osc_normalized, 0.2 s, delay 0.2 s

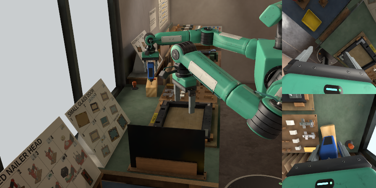R 773 -356 163, 1 0 -100, 98 17 1, 59. L 462 421 308, -1 0 -100, 56 -83 0, 110. Base. Camera 342 1461 821, 25 -88 -41, -97 -25 -6

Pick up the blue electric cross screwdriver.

[0.000, 0.000, 0.000, 0.000, 0.000, 0.000, -0.07, 0.000, 0.000, 0.000, 0.000, 0.000, 0.000, -1.00, 0.000, 0.000, 0.000]
